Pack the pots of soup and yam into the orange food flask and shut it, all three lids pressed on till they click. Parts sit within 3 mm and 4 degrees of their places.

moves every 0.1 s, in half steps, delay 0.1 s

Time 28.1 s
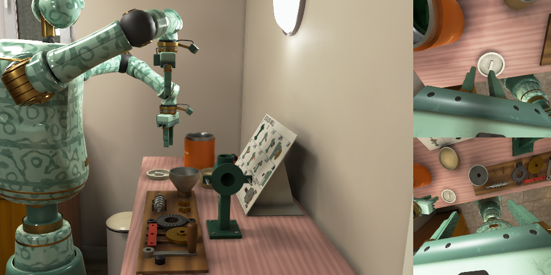C512 R467542604499600500511500401110e454493533 L460606673499600501469500405028e409522717

L467572470500498500500
L475552478
L485532486
L492516492498500499500
L497506497
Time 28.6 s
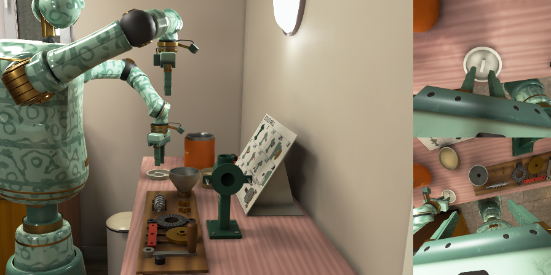C512 R467542604499600500511500401110e454493533 L453621667499600501470500404028e413530715

hold
hold
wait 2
L498514499
L498530501
L499540502
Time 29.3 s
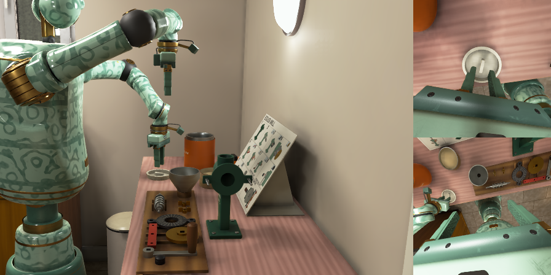C512 R467542604499600500511500401110e454493533 L453623667499600500470500404028e413532715

L500538500
L498528499
L500516500
hold
hold
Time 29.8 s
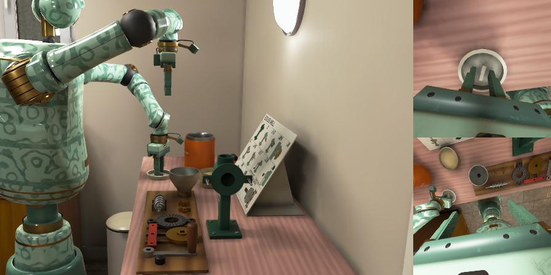C512 R467542604499600500511500401110e454493533 L453632667499600500470500404028e415536714

L498500499500500500472
hold
hold
hold
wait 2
L504482499
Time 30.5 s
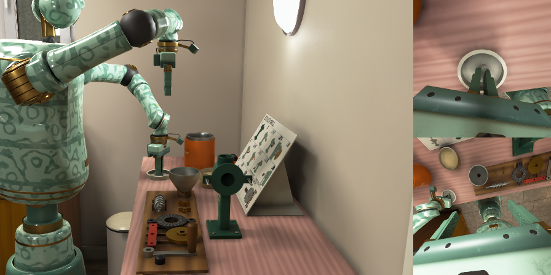C512 R467542604499600500511500401110e454493533 L452632667499600500470500404008e415536714

L514464496
L540452490
L567448483e539468473
L584446480
L591450478
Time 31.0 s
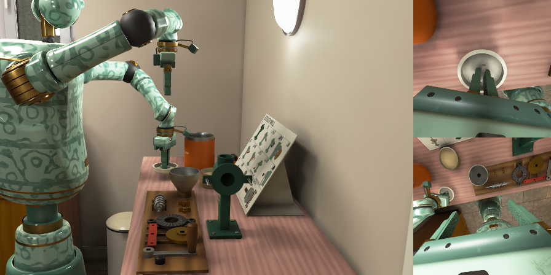C512 R467542604499600500511500401110e454493533 L461622665499600500470500404008e419531711

L594456476
L598462477
L600474478
L598486477
L583496479
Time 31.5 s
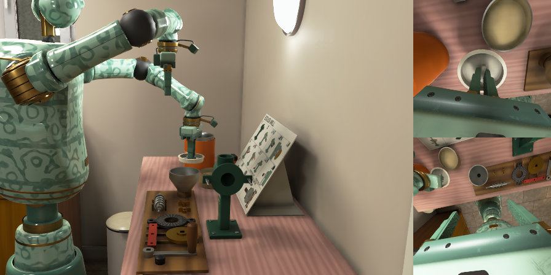C512 R467542604499600500511500401110e454493533 L487612659498600500470499405008e433528697

L563502484
L538504492
L517504498
L506502500
hold
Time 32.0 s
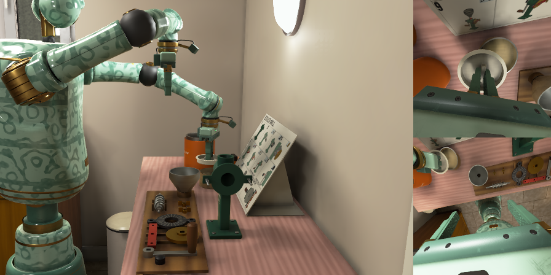C512 R467542604499600500511500401110e454493533 L502612655499600500470500405008e441533684

hold
hold
hold
L504502485
L511506468
L515512454
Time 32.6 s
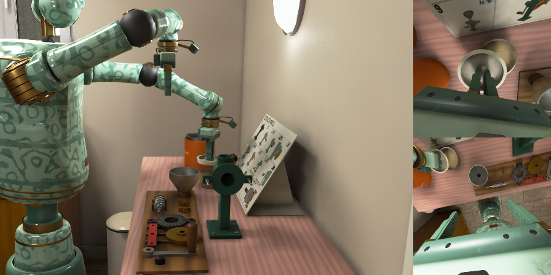C512 R467542604499600500511500401110e454493533 L503612654499600500470500404008e442533683

L513516452
L508518471
L503518490
L500516500
L500512500
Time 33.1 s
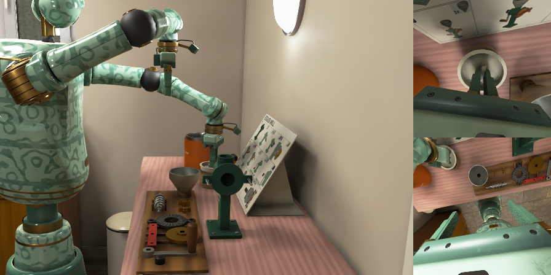C512 R467542604499600500511500401110e454493533 L506617645499600500470500405008e445537674

L500510500
L498510499
hold
hold
hold
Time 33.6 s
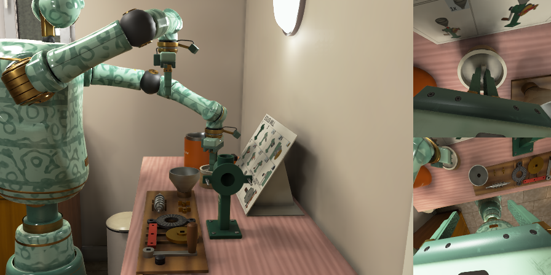C512 R467542604499600500511500401110e454493533 L506620645499600500470500404008e445539674

L500508500
L500518500
L498524499
L498524499e503508490
L498528499
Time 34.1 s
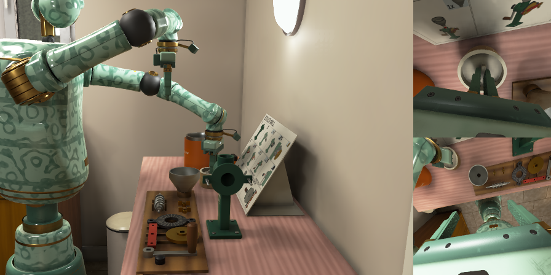C512 R466542604500600500511500401110e454493533 L506622645499600500470500404008e445541673

L498534499
hold
hold
hold
L498518499500502500500
L498498501500504500500
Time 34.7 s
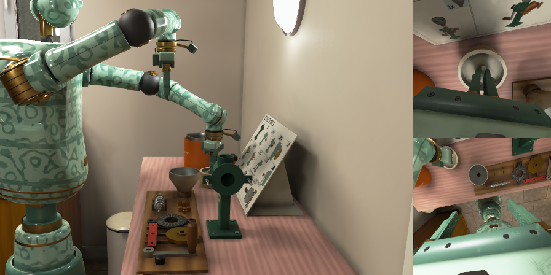C512 R466542604500600500511500401110e454493533 L506622645499600500470500405008e445540671

L498462501500508500500
L496422505500510500500
L492398512500510500500
L492392523500510500500
L491400539500512500500
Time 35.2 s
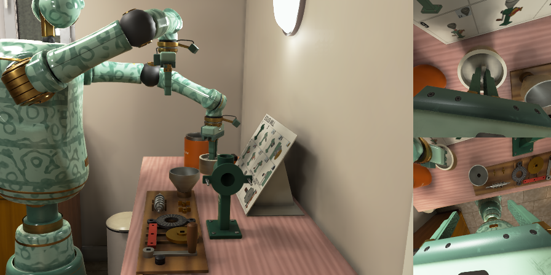C512 R467542604499600500511500401110e454493533 L505606648499600500463500407008e444532678

L488408551500512500500e477446546
L483416562500512500500e470450550
L480424571500512500500e468458549
L478434579500512500500
L477444583500512500500
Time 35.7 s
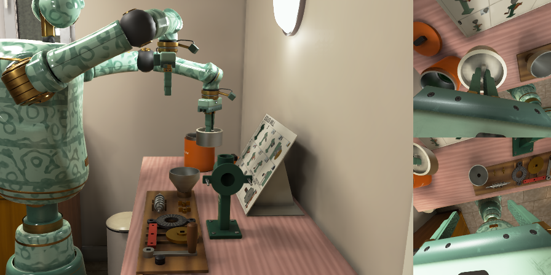C512 R467542604499600500511500401110e454493533 L501585663499600500452500412008e437519690

L477454589500512500500
L476466595500512500500
L473484596500510500500
L474498593500510500500
L481508578502508501500
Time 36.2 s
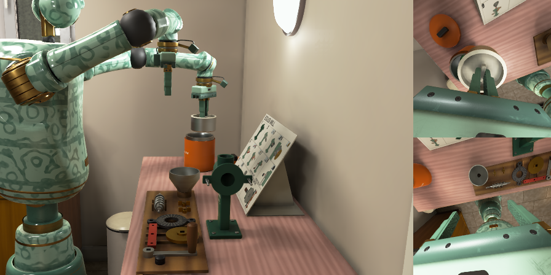C512 R467542604499600500511500401110e454493533 L495577688499600499443499418008e426517704

L485510554502506501500
L491506531
L496502513501502498500
L496500505
hold
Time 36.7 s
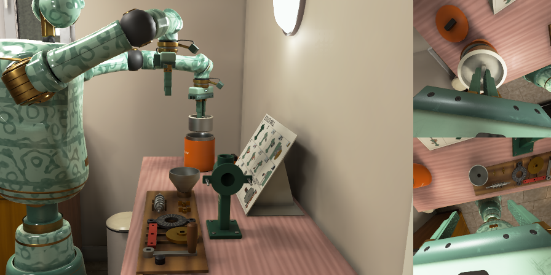C512 R467542604499600500511500401110e454493533 L492579699500600500440500420008e421519709

hold
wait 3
L498506508
L496514515
L496520513
L498520506
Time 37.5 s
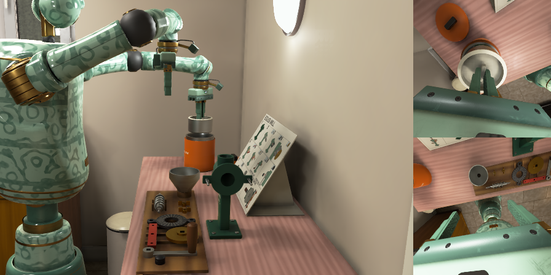C512 R467542604499600500511500401110e454493533 L492582701499600500440500420008e421521709

L498518499
L499518498
L499526498
L498538499e507512498
L498550499e509518496
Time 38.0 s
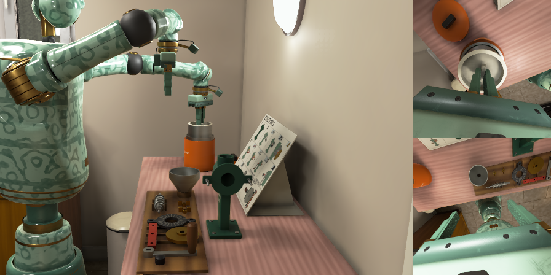C512 R467542604499600500511500401110e454493533 L492588701500600500440500420008e421524710

L500554500500500500500e510524494
L499550498e505522495
L498540499
L498524499
L498512499
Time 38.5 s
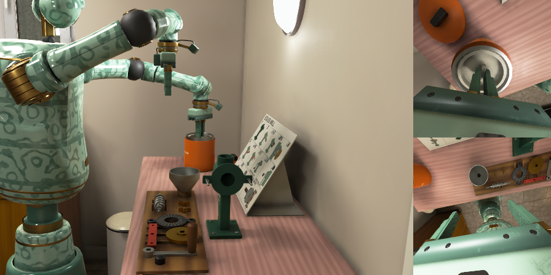C512 R467542604499600500511500401110e454493533 L492602702499600500440500420008e422530708

hold
hold
L498500499500500500520
hold
hold
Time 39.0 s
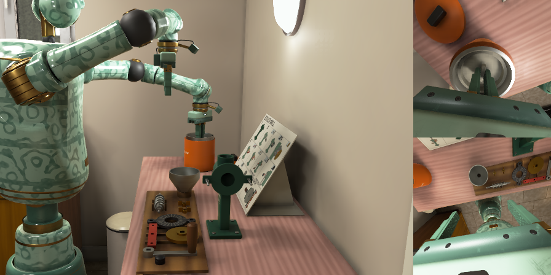C512 R467542604499600500511500401110e454493533 L492604702499600500440500420023e422531708

hold
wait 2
L498486499
L498472499
L498454499
L498444499
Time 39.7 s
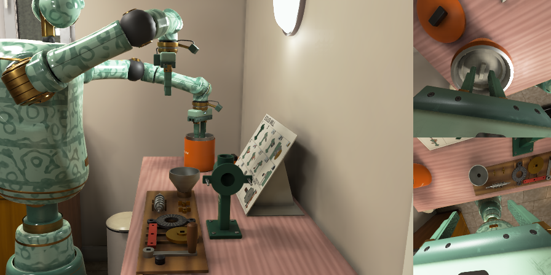C512 R467542604499600500511500401110e454493533 L492602702499600500440500420028e422529709

L500450500
L501462498
L501476498
L498488499
L498494499
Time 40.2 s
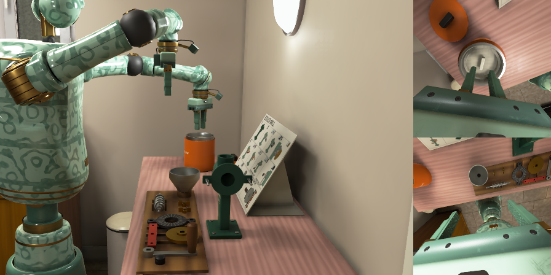C512 R467542604499600500511500401110e454493533 L492591701499600500440500420028e421525709

hold
hold
hold
B501506493
B503517482
B505529470
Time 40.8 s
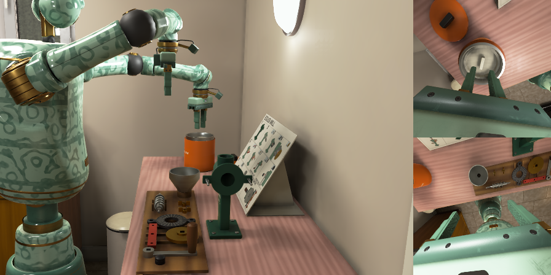C512 R467542604499600500511500401110e454493533 L492590701499600500439500421028e422524710

B507538460
B508544453
B509548448
B510550447
B510547450
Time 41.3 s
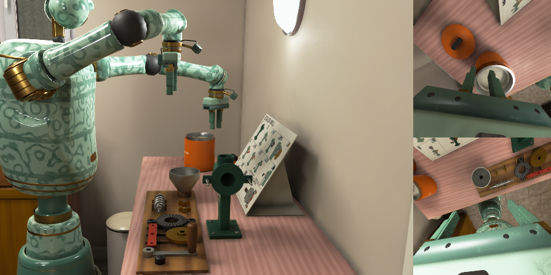C512 R470542609499600500495500400110e447493541 L511590701499600500428500431028e442524721

B508542456
B506533465
B504522476
B502511488
hold
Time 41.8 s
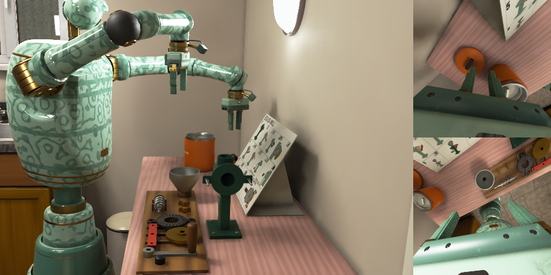C512 R475542614499600500480500402110e441493550 L529590700499600500418499443028e464524728

hold
hold
hold
hold
hold
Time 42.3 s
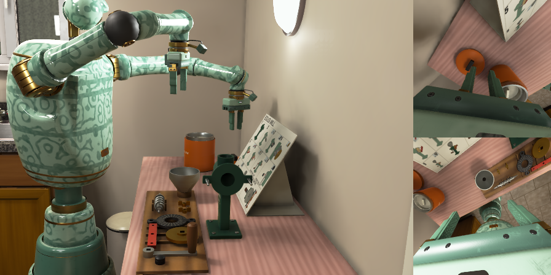C512 R475542614499600500480500402110e441493550 L529590699499600500418500443028e465524729

hold
L500510508500504500503
L501526519500512500506
L501548534500520500500
L500564546500526500503
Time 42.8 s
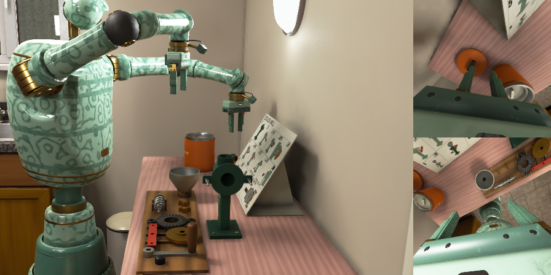C512 R475542614499600500480500402110e441493550 L530594702499600500414499448034e464526729

L500572554500528500500
L502570554501530498503
L501556542501524498500
L500542529500518500500
L500524516500510500500
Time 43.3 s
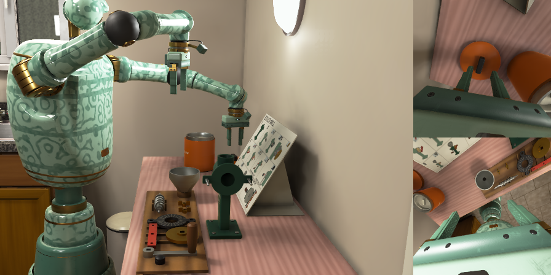C512 R475542614499600500480500402110e441493550 L530612714499600500404499470040e463536731

L500512508501504498500
L499502504501502498500
L499500502
hold
hold
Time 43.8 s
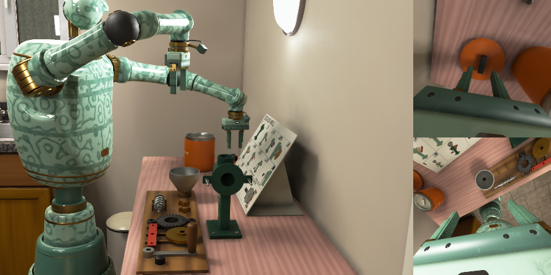C512 R475542614499600500480500402110e441493550 L530614717500600500403500474040e462538731

hold
L498510499
L498522499500502500500
L499534498
L501540498
L500538500
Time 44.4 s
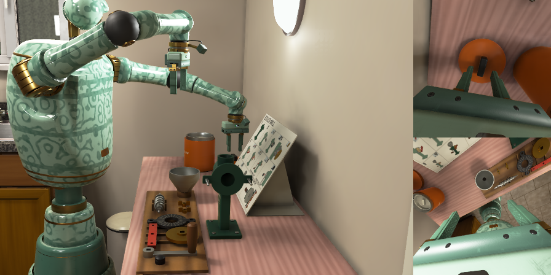C512 R475542614499600500480500402110e441493550 L530619716499600500403499475040e463540730

L500528500
L498518499
L498510499
hold
hold
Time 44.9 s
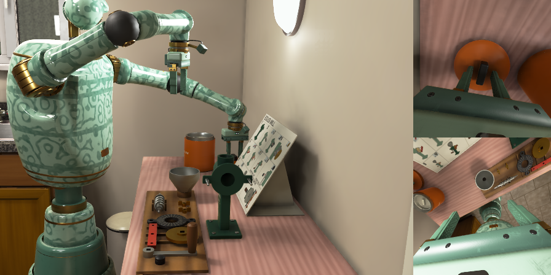C512 R475542614499600500480500402110e441493550 L530626716499600500403499475040e464544727

L500500500500500500460
hold
hold
hold
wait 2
L498480499e500482508
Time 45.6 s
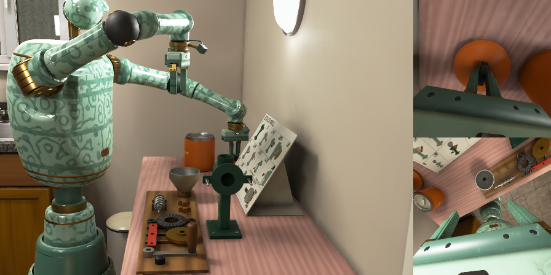C512 R475542614499600500480500402110e441493550 L530627716499600500403499475016e464545727

L496460499
L494432500
L492412500
L490398497
L490396497
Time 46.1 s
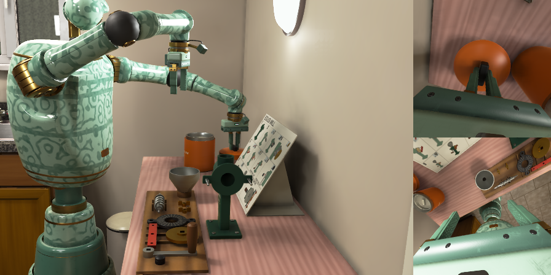C512 R475542614499600500480500402110e441493550 L529613716500600500403500475016e462537732

L490392497
L483396493e487450517
L461412485
L434434475
L415462468
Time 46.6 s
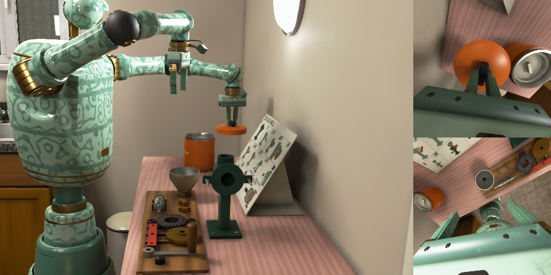C512 R475542614499600500480500402110e441493550 L524587714500600500403500475016e457525739

L410486465499498502500
L421502470
L440510477
L464508486
L481504493
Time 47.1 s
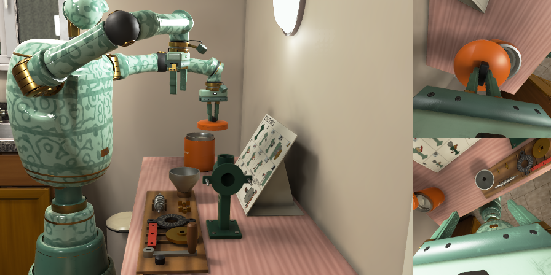C512 R475542614499600500480500402110e441493550 L504583706500600500403500474016e446523749

L493502496
L496500499
hold
L498498499
hold
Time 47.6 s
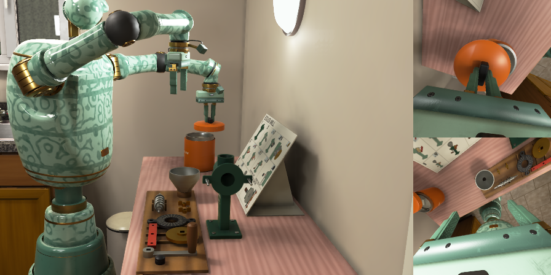C512 R475542614499600500480500402110e441493550 L502584705499600500403499474016e445524750

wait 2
L483502493
L466508488
L456512486
L453516483
L470518490
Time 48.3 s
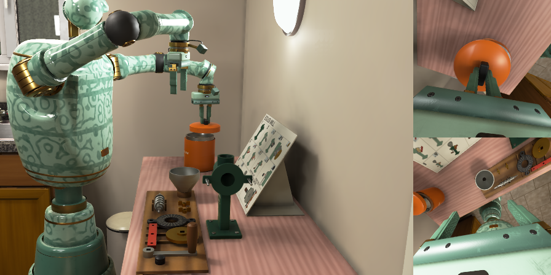C512 R475542614499600500480500402110e441493550 L496585703500600500403500474016e443524751

L489518495
L498516499
L500512500
L500508500
L500508500
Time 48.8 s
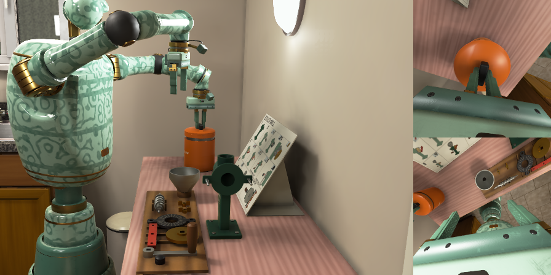C512 R475542614499600500480500402110e441493550 L492590702499600500403499474016e442526752

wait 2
L498498499
hold
L498500499
L500508500
L500516500
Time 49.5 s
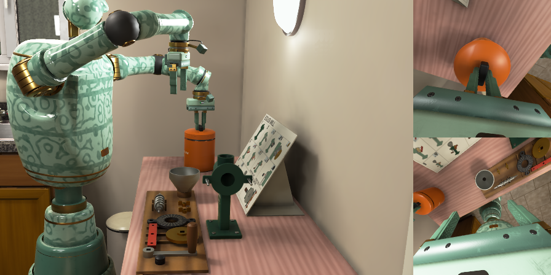C512 R475542614499600500480500402110e441493550 L492592702499600500403499474016e442526752

L498520499
L498526499
L500532500
L500534500
hold
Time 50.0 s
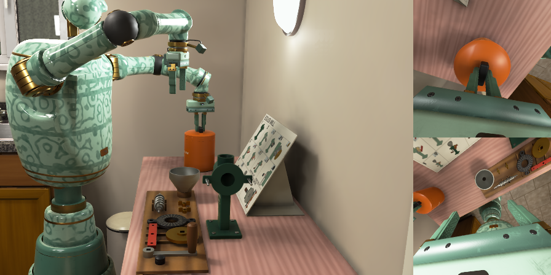C512 R474542614500600500480500402110e441493550 L492593702499600500403499474016e442527752

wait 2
L500526500
L500518500
L500510500
L498502499
L500496500
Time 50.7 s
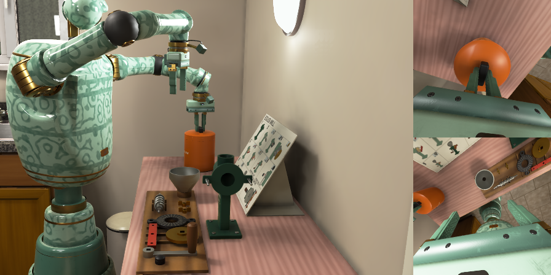C512 R475542614499600500480500402110e441493550 L492593702499600500403499474016e442527752

L500494500
hold
hold
L501496498
L500498500500500500524
L500500500
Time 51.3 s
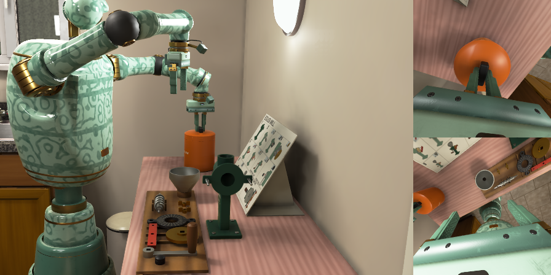C512 R475542614499600500480500402110e441493550 L492593702499600500403499474016e442527752

L498500499
hold
hold
hold
L498484499
L496466499500500500535
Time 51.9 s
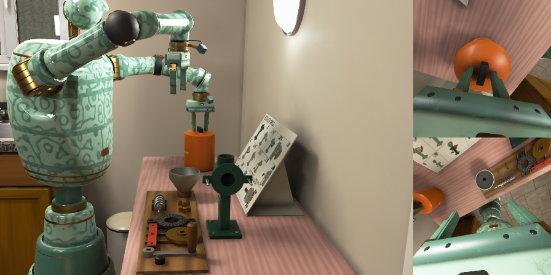C512 R475542614499600500480500402110e441493550 L492593702499600500403499474040e442527752

L484446498
L468436495500500500540
L443444490500500500540
L422462489
L428476490
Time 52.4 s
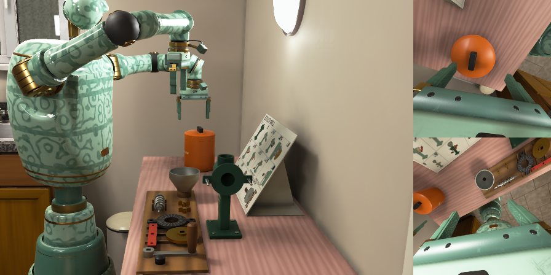C512 R475542614499600500480500402110e441493550 L483579700500600500403500474110e437524755

L446484491
L465490492
L480494497
hold
hold
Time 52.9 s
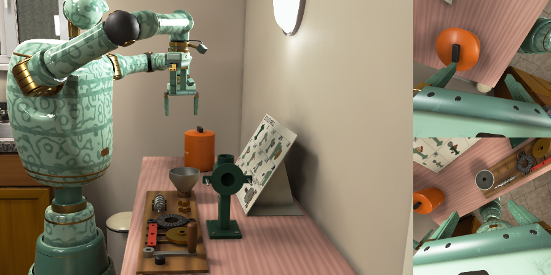C512 R475542614499600500480500402110e441493550 L472576699500600500403500474110e432524758

hold
hold
L499500498
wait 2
L500500500
hold
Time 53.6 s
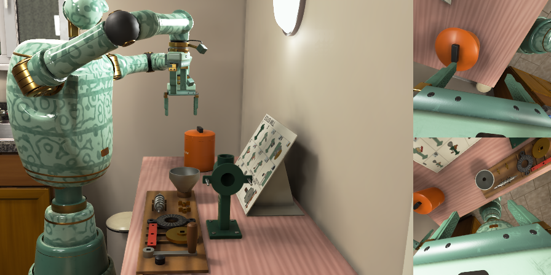C512 R475542614499600500480500402110e441493550 L472576698499600500403499474110e432524758

hold
hold
hold
hold
hold
